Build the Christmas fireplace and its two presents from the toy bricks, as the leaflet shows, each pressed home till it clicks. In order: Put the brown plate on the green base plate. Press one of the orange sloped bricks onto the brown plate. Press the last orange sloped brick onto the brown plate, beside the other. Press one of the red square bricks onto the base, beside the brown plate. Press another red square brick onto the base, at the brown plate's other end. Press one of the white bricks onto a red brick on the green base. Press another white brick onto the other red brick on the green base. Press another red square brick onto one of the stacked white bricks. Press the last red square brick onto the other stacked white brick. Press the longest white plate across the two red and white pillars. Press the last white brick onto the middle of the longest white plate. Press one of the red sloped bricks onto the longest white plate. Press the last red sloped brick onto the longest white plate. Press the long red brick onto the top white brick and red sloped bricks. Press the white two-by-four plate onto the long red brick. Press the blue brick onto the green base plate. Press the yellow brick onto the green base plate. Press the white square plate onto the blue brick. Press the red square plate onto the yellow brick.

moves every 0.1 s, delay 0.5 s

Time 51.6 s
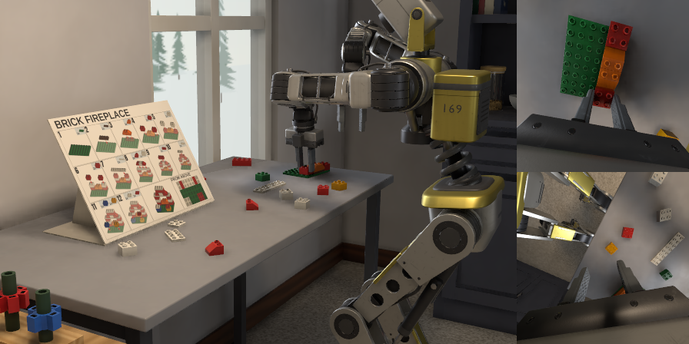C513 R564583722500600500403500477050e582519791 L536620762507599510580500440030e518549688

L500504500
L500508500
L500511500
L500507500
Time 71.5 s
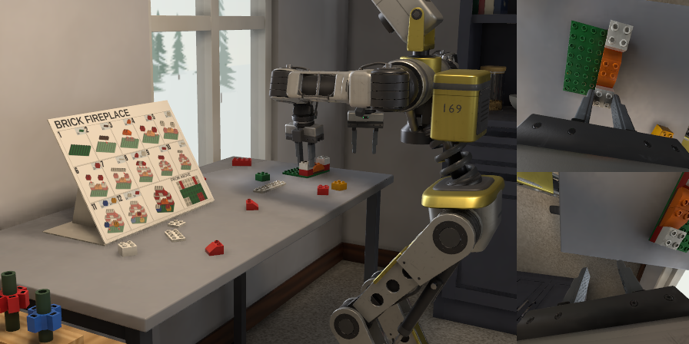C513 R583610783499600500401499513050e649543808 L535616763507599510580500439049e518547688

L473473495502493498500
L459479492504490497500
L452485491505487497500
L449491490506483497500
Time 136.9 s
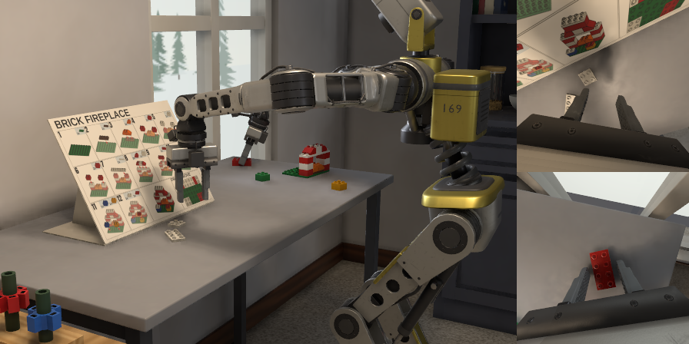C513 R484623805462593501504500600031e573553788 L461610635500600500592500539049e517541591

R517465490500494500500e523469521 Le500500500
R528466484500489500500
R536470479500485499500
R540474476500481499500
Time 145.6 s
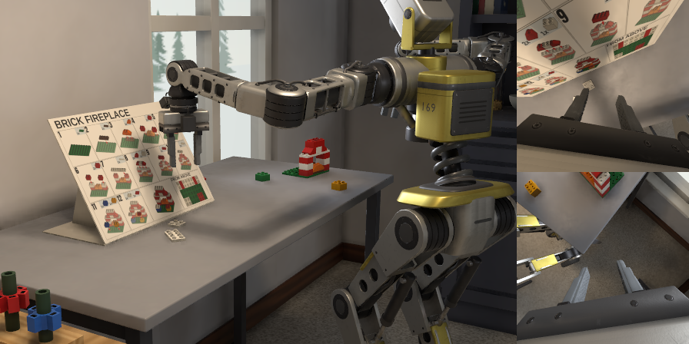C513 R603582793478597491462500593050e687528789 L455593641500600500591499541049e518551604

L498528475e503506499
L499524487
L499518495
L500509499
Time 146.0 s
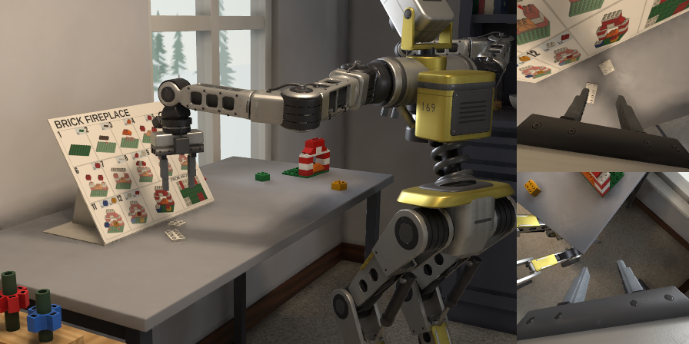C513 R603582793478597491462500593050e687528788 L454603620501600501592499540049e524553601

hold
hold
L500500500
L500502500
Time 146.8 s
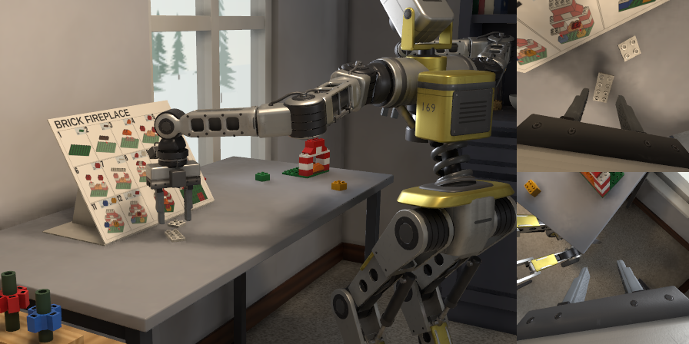C513 R603582793478597491462500593050e687528788 L454616611500600500592499540049e525555600

L500511500e498506502
L500506500
L500503499
hold
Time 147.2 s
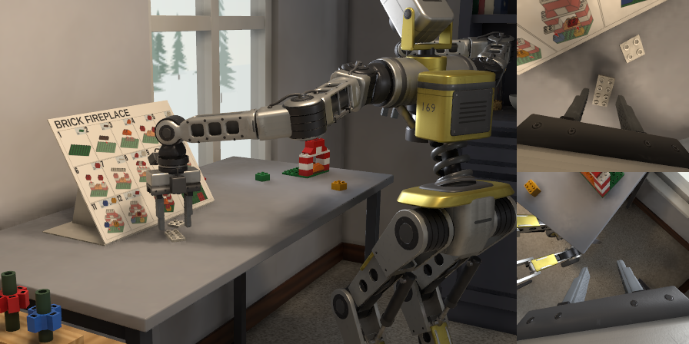C513 R603582793478597491462500593050e687528788 L453621611500600499592501540049e524556601

L500500500
hold
L500500500500500500460
L500500500500500500460
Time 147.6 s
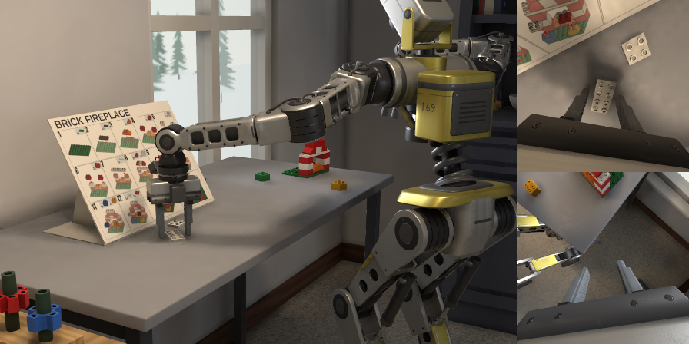C513 R603582793478597491462500593050e687528788 L453625611500600500592500539049e524558601

L500500500500500500468
hold
L500498500
L502488502
L505477508
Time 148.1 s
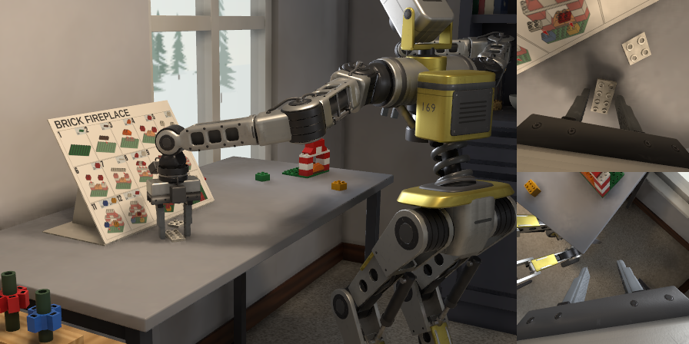C513 R603582793478597491462500593050e687528788 L453625611500600500592500539031e524558601

L512473521500502500500e508496495
L519474534500503500500
L524478542500504500500
L526482545500505499500e505497497
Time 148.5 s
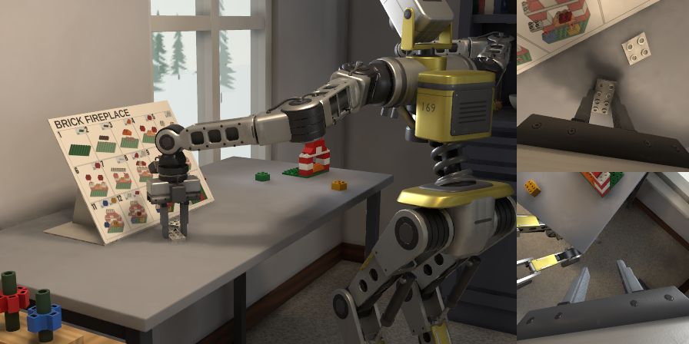C513 R603582793478597491462500593050e687528788 L454623612500600500592500539030e524557601

L527485546500505499500e502501499
L526487547501506499500
L526488547501507500500
L527488548501508500500e490499505
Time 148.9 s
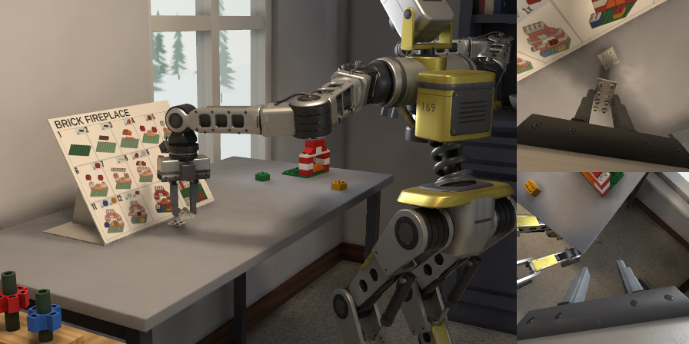C513 R603582793478597491462500593050e687528788 L461612625499600499593501536030e528554599

L528489548500509499500e485499507
L527490548500510499500e480498510
L527491547500511499500e476498514
L527490547501512499500
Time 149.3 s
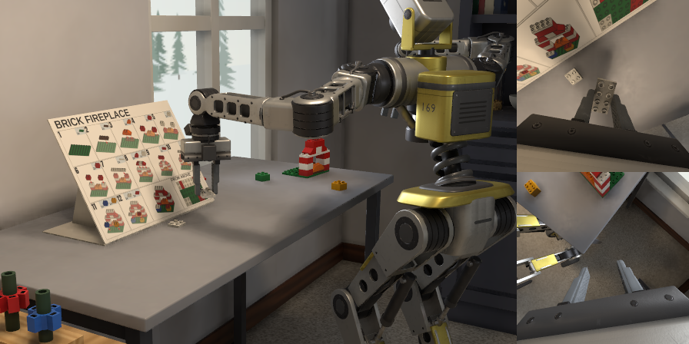C513 R603582793478597491462500593050e687528788 L472606644499600499596501527030e528554599

L527491547501513500500
L527491548500513500500
L527491548500514499500
L527492548500514499500
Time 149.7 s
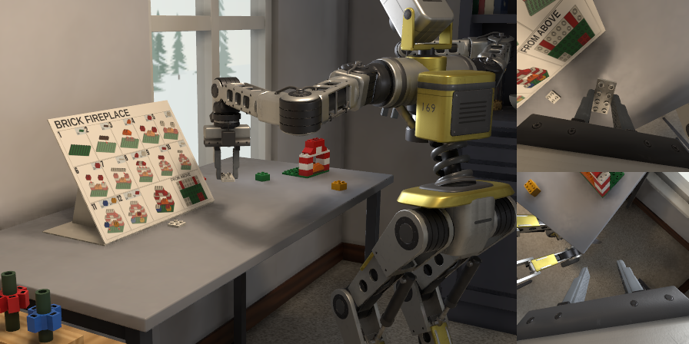C513 R603582793478597491462500593050e687528788 L483601665500600499599500513030e519553603

L527492547501514500500
L528492547501514500500
L527492548501514500500
L527493548500513500500
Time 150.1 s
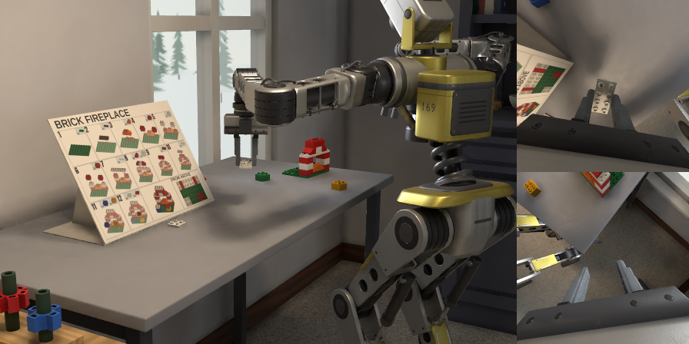C513 R603582793479597491462500593050e687528788 L494597685500600499600500493030e505549615

L527493548500512499500e482484561
L527493548501512499500e489482561
L527493548501511500500
L528494548500510500500
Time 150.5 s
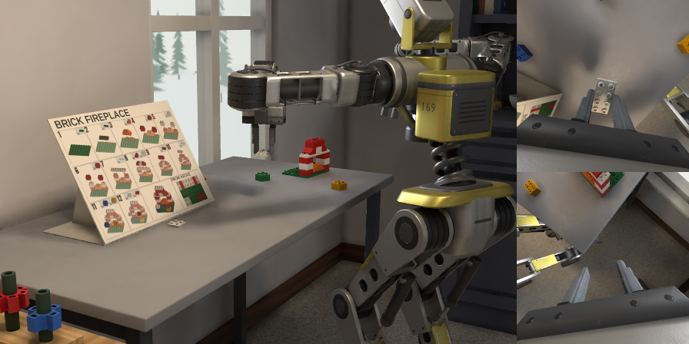C513 R603582793479597491462500593050e687528788 L506594706499600500596500473030e491543636

L528495547500509500500
L527496548501508500500
L527497548501506500500
L528498548501505500500e519493553
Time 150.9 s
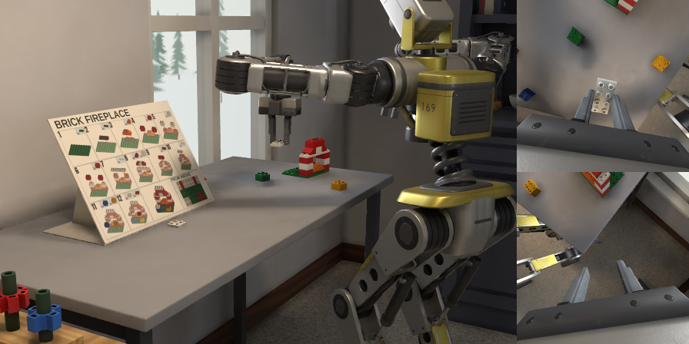C513 R603582793479597491462500593050e687528788 L517591726500600500590500457030e485536662

L528499548501505500500e522494549
L526501546501505500500e524498545
L523507540500504500500e523502538
L518511533
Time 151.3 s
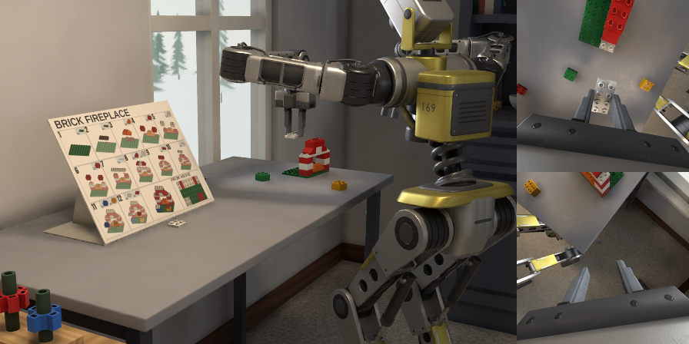C513 R603582793479597491462500593050e687528788 L528589747500600499585500447030e488533688

L511514521501501500500
L505514510501501500500
L501509502
hold
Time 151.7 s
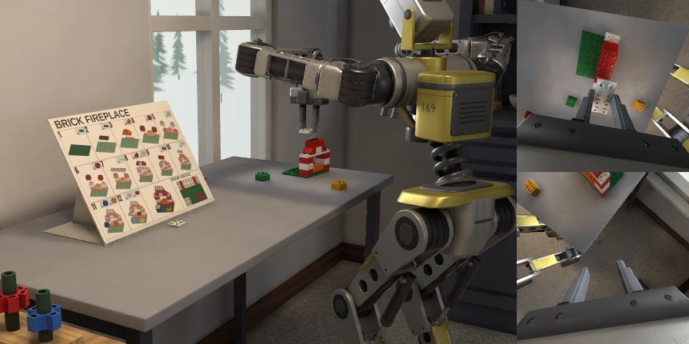C513 R603582793479597491462500593050e687528788 L539590766500600499581500441030e498532708

hold
hold
L500500500
L500501500
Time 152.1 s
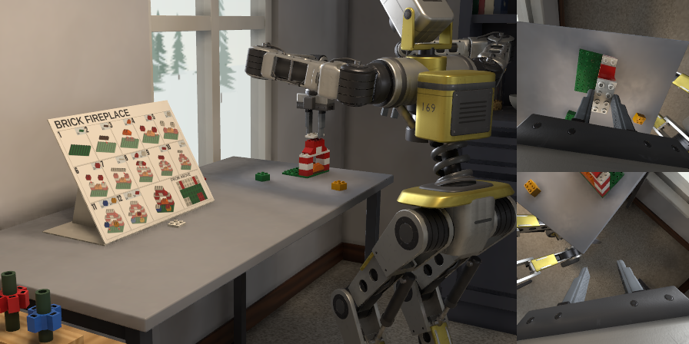C513 R603582793478597491462500593050e687528788 L543595772500600500580500440030e502534713

L500502500
L500503500
L500504500500501499500
L500505500
L500509500500500500500
L500513500
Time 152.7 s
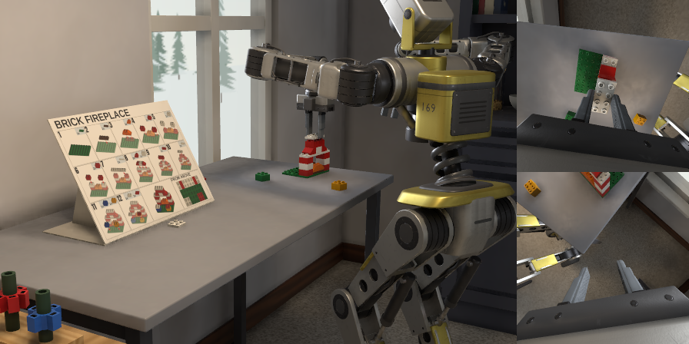C513 R603582793478597491462500593050e687528788 L542596772500600500580500440030e502535713

L500509500
L500503499
L500501499
hold
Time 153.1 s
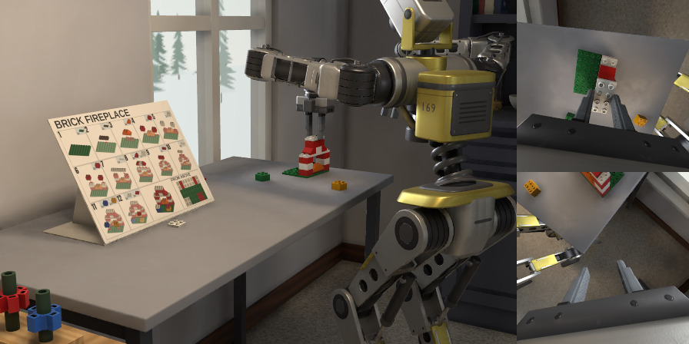C513 R603582793478597491462500593050e687528788 L542597772500600500580500439030e501535713

hold
L500501500
L500501500499500500519
hold
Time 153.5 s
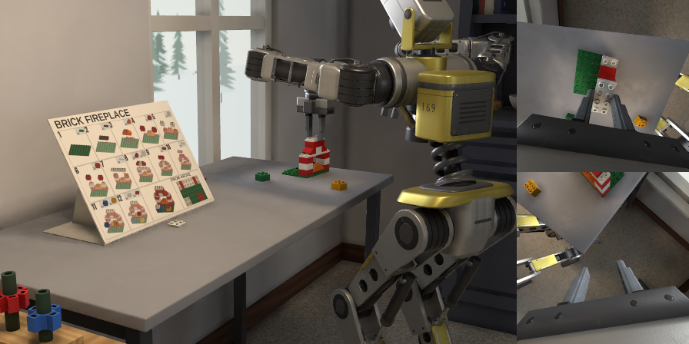C513 R603582793478597491462500593050e687528788 L542597772500600500580500439030e501536713

hold
hold
L500498500
L498487499500499500500
L494477497500498500500
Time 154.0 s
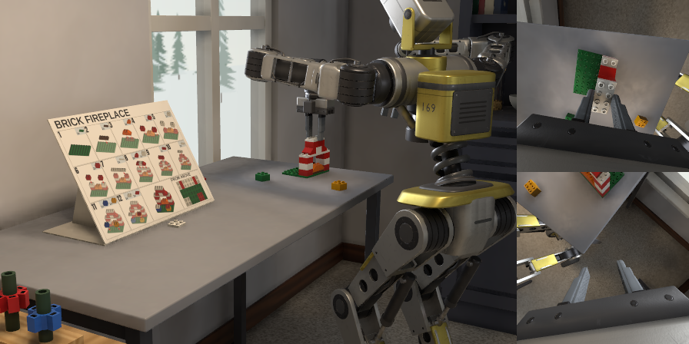C513 R603582793478597491462500593050e687528788 L542598772500600500580500439049e502536713

L480476489500496500500
L465482481499494501500
L455490476498492501500
L453498474498490501500
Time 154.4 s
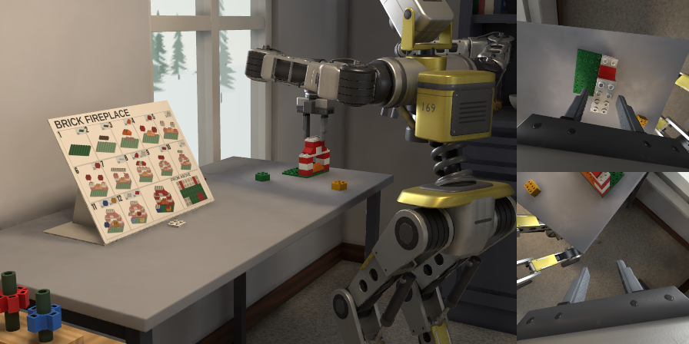C513 R603582793478597491462500593050e687528788 L542596772500600500580500440049e501535713

L452503473498487501500
L452505473497484502500
L452507473496480502500e488501468
L452508473495478502500
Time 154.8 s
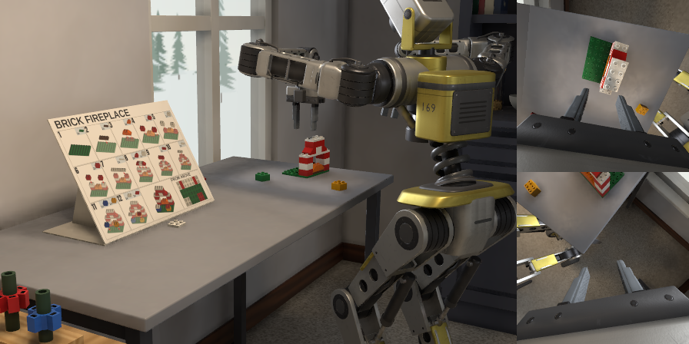C513 R603582793478597491462500593050e687528788 L529588765499600498585500447049e495532703

L453509473495476501500
L453510473494475501500
L453511473494475500500
L454511473495475500500
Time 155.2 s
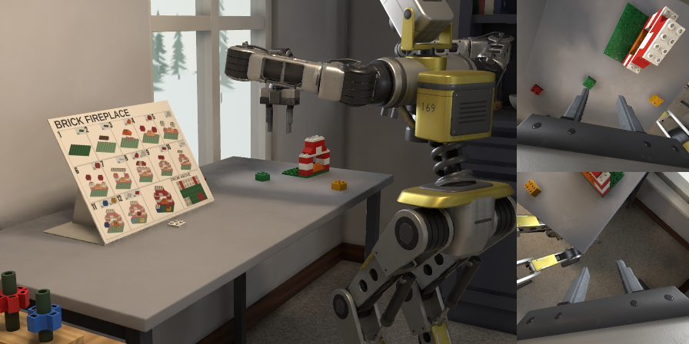C513 R603582793478597491462500593050e687528788 L509590753498600494595500468049e488533687

L454512473495477500500
L455513473495479500500
L455514474496481500500e499503489
L455516475497484499500
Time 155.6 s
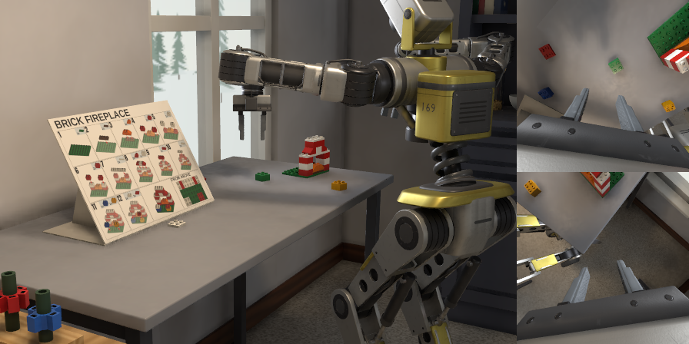C513 R603582793478597491462500593050e687528788 L489594741501599486600499504049e485536677

L456518476498487499500
L459521477498490500500
L465522481499493500500
L474523486499495500500
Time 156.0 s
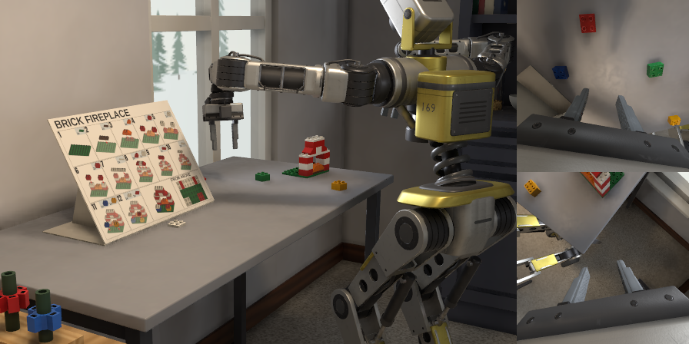C513 R603582793478597491462500593050e687528788 L470599729508598481594500535049e484538671

L485521492
L493517497500499501500
L498510500
L500503500500499500500
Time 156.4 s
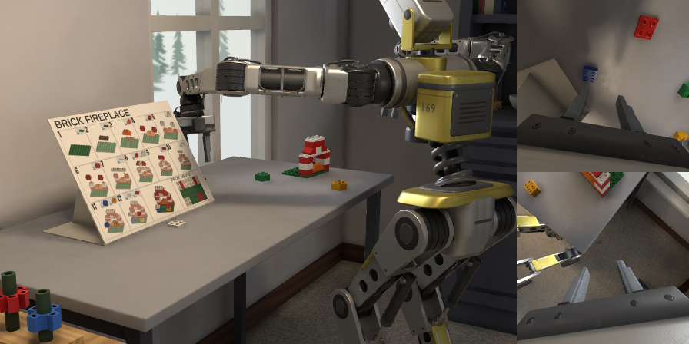C513 R603582793478597491462500593050e687528788 L453608719512597480587499550049e484542670

hold
L500500500500500500500
L500501501
L501507500
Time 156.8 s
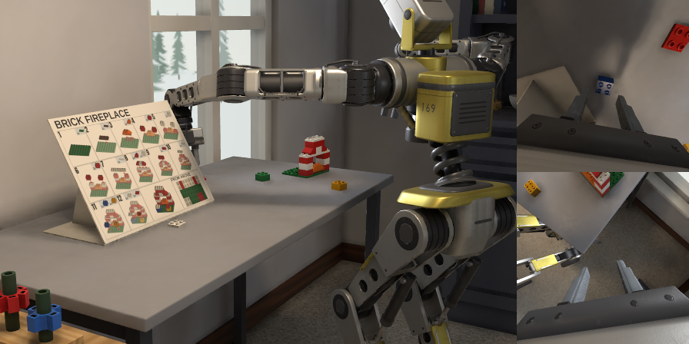C513 R603582793478597491462500593050e687528788 L449615717513597480585500552049e484545672

L501514500
L501516500
L500514500
L500509500
L500505500
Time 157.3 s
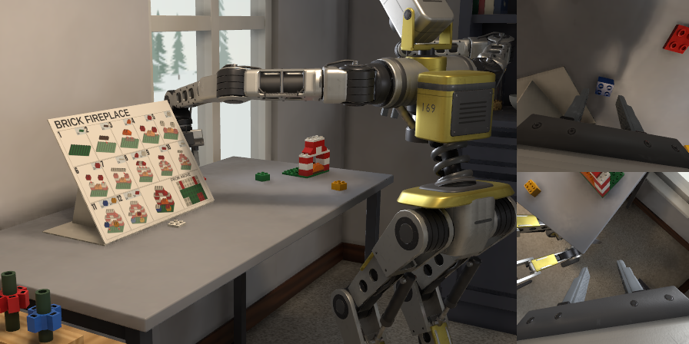C513 R603582793478597491462500593050e687528788 L449615717513597480585500553049e484546673

hold
L500501500
hold
hold
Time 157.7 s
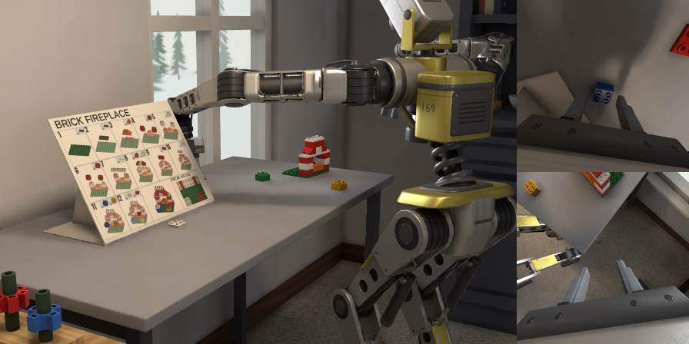C513 R603582793478597491462500593050e687528788 L449622717513597479585500553049e485548674

L500500500500500500460
L500500500500500500460
L500500500500500500468
hold
L501498500
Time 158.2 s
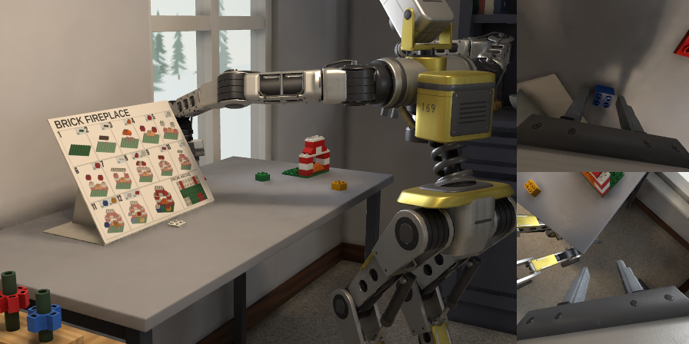C513 R603582793478597491462500593050e687528788 L449622717513597480585500553049e485549674

L502488502
L506476505
L518472515500499500500
L531476525500498500500
L539482532500497500500
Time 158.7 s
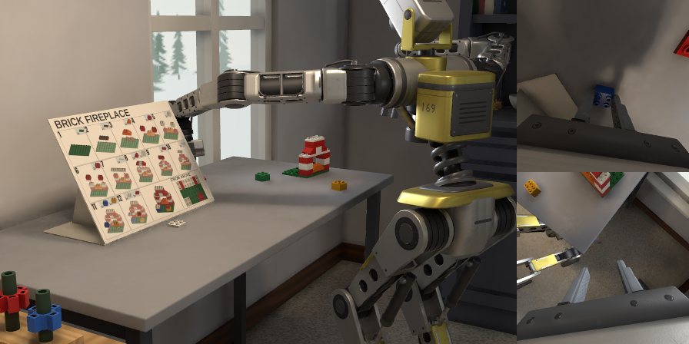C513 R603582793478597491462500593050e687528788 L449622717513597480585500553030e485548674

L542487534500496500500e502491516
L543492535500496499500
L544494536500495499500
L544496536500494499500
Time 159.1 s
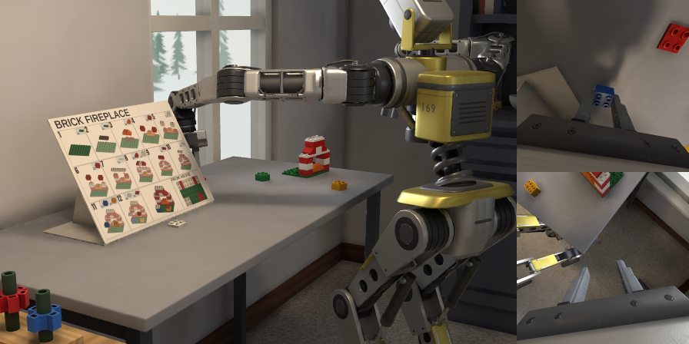C513 R603582793478597491462500593050e687528788 L454613721513597480585500553030e484544673

L544496536500493500500
L544497536500493500500
L543499536500492500500
L543500535500492500500
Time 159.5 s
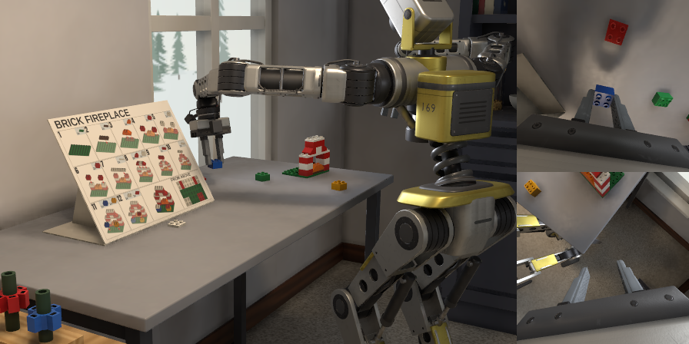C513 R603582793478597491462500593050e687528788 L472608736514597480581500558030e486542681

L544500536500492500500
L544500536500493500500e519498534
L543502536501494500500
L543503536501495500500
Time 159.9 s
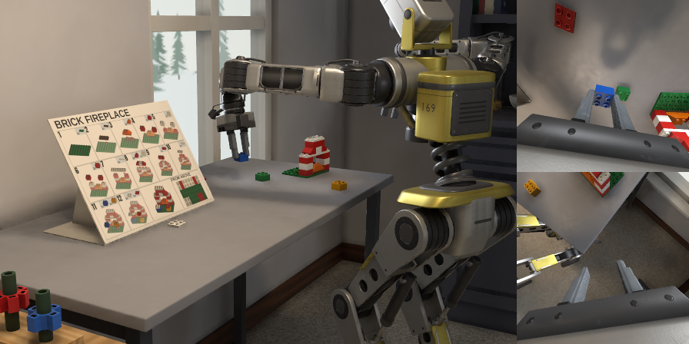C513 R603582793479597491462500593050e687528788 L490607752516597482575500566030e489542693

L544505535500495499500
L543507535500496500500
L540511533501497500500
L535515529501498500500
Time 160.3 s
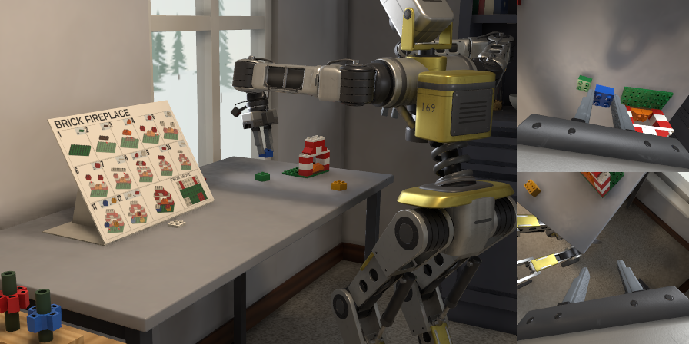C513 R603582793479597491462500593050e687528788 L509607768517597483567501574030e497542708

L527518522500498500500
L516518513
L506516506
L501510502
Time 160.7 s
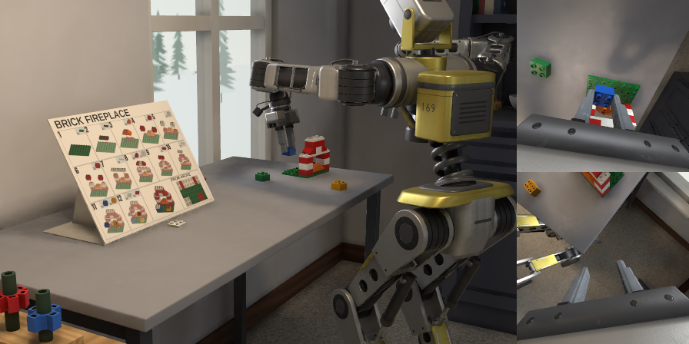C513 R603582793479597491462500593050e687528788 L527609783519597484563501578030e510545722

hold
hold
hold
hold
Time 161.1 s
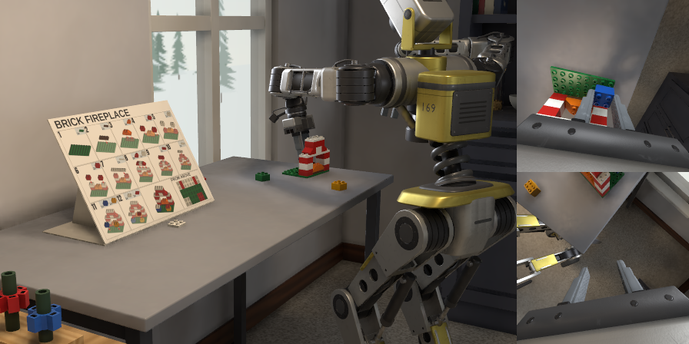C513 R603582793478597491462500593050e687528788 L537617791519597485561501579030e519550729

hold
L501501500
L501503499
L501504499
L500504499
L500504500
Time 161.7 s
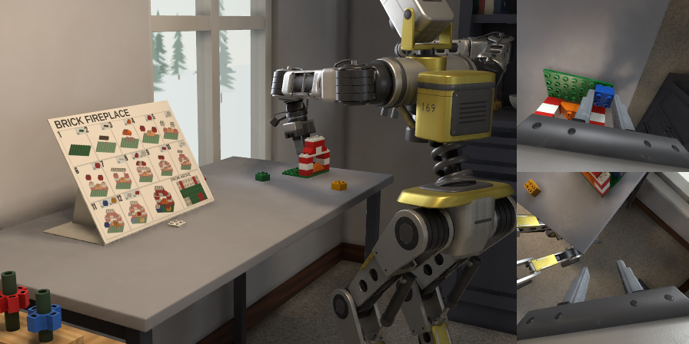C513 R603582793478597491462500593050e687528788 L537618791519597485561500579030e520551729

L500504500
L500507500
L501511500
L500507500
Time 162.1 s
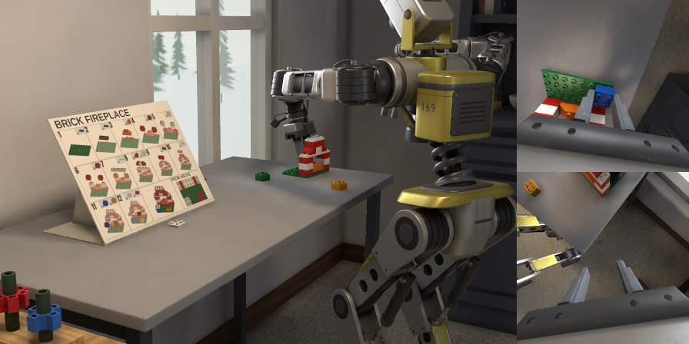C513 R603582793478597491462500593050e687528788 L537620791519597485561500579030e520551729

L500502500
L500501500500500500500
hold
hold
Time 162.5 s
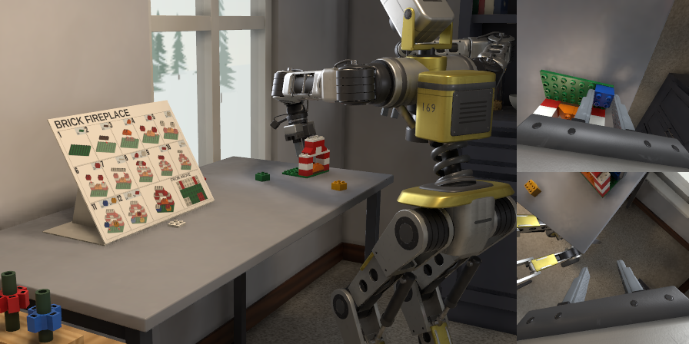C513 R603582793478597491462500593050e687528788 L537621791519597485561500580030e520552729

L500501500500500500520
hold
hold
hold
L500492500
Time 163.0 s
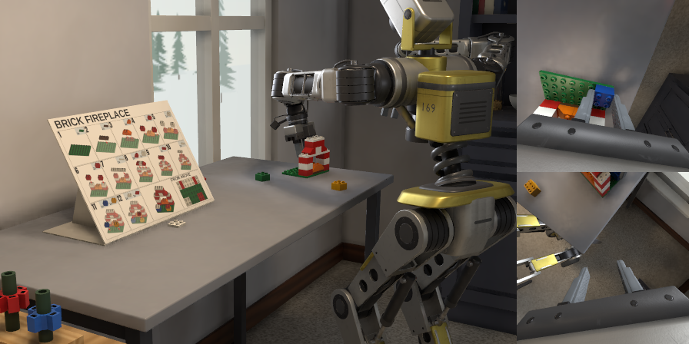C513 R603582793478597491462500593050e687528788 L537621791519597485561500579030e520552729

L500479500
L500465497
L500454492
L502450483501501501500
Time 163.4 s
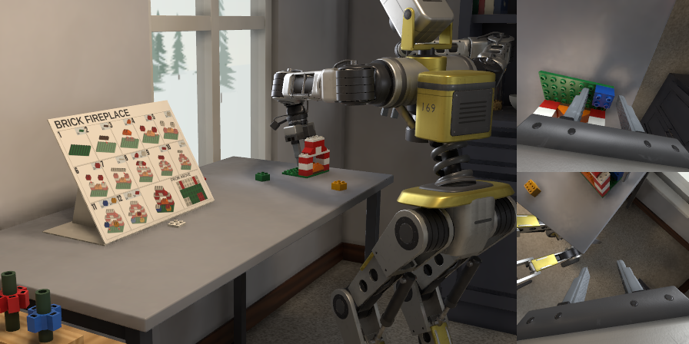C513 R603582793478597491462500593050e687528788 L537621791519597485561500579050e520552729

L505454472501502501500
L509463461501502501500
L512474453501503501500
L514485448501503502500e474483468
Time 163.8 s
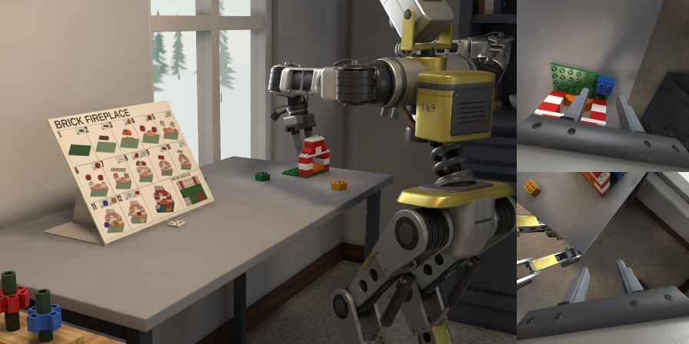C513 R603582793478597491462500593050e687528788 L537608790519597485561500579050e516545727

L515493445501503502500e477486468
L516499445501504502500e480492470
L516505445501504502500e484494473
L517510446501503502500e486498476
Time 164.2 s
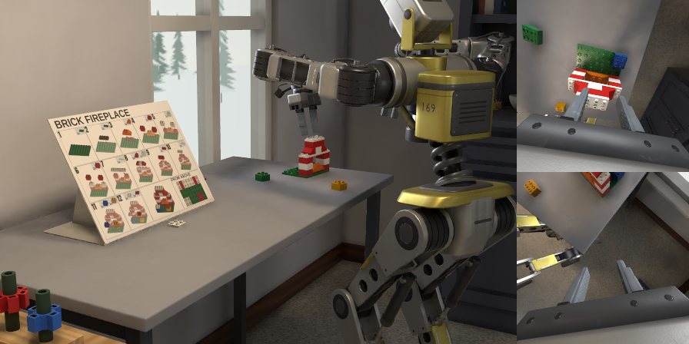C513 R603582793478597491462500593050e687528788 L541592774516598487563499577050e504534715

L517515447501503502500e488501479
L516522450501503501500
L514530455501502501500
L511536464
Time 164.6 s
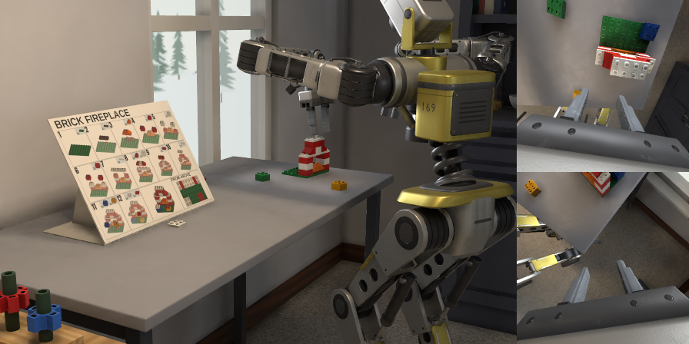C513 R603582793478597491462500593050e687528788 L548591751512599489567500574050e495529702

L507538476500501500500
L504534488500501500500
L502526495
L501516499
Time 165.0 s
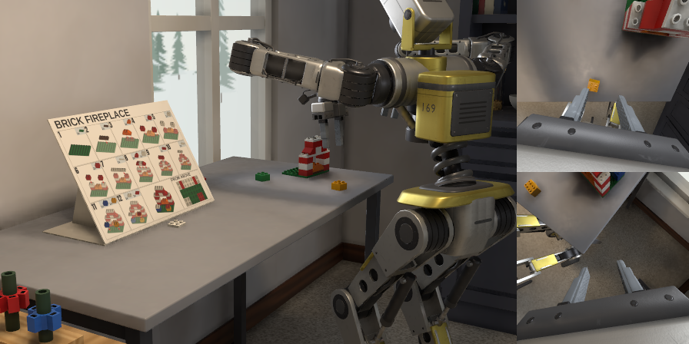C513 R603582793478597491462500593050e687528788 L555600730509599491570500572050e491532695

hold
hold
hold
hold
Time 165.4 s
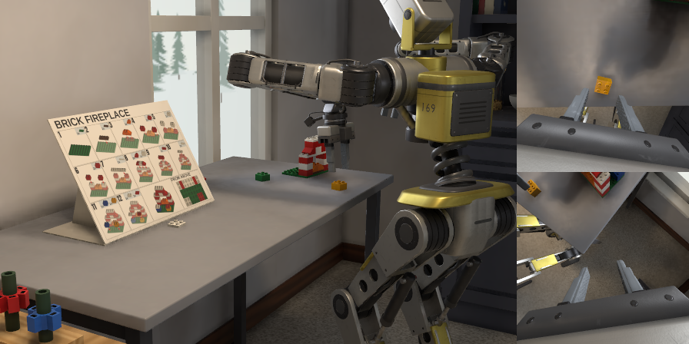C513 R603582793478597491462500593050e687528788 L557614723509599491571500571050e491540696

L500507500
L500514500500501500500
L500516499
L500513499
L500509500
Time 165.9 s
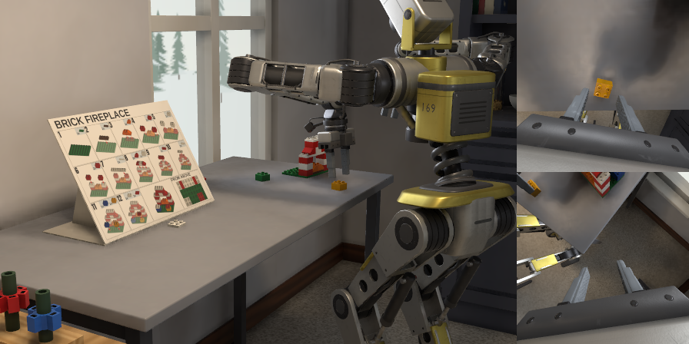C513 R603582793478597491462500593050e687528788 L557615724509599491571500571050e491541696

L500506500
Le501498502
hold
hold
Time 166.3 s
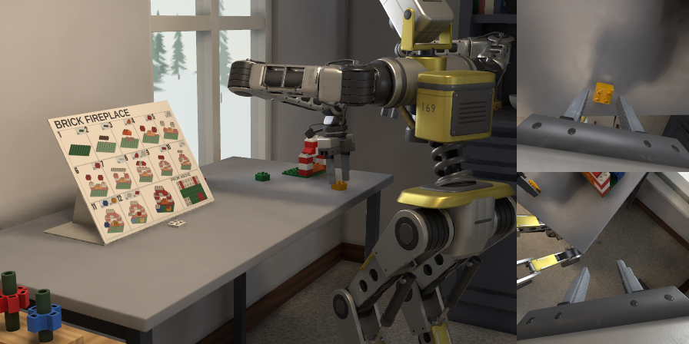C513 R603582793478597491462500593050e687528788 L557621723509599491571500570050e491544697

hold
L500500500500500500460
L500500500500500500460
L500500500500500500464
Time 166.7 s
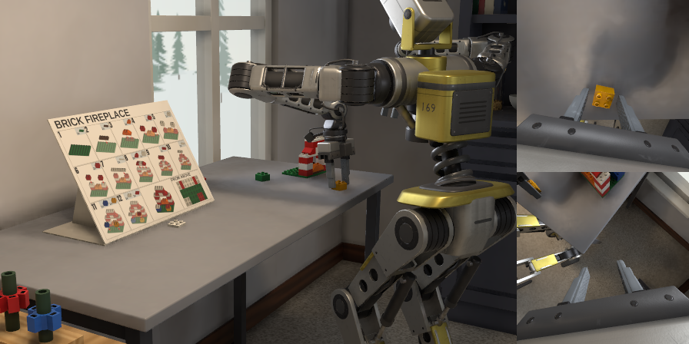C513 R603582793478597491462500593050e687528788 L557622723509599491571500570050e491544698

hold
L499498500
L496491503
L490483507
